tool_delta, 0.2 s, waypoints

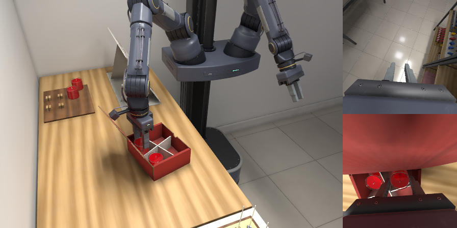R -106 649 754, 0 100 0, -58 0 82, 53. L 510 576 937, 36 82 -44, -78 0 -63, 26. Base. Camera 726, 0 58 82, 100 0 0

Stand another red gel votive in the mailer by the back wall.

R501500518500500500515 L500499500500500500500 B500500500
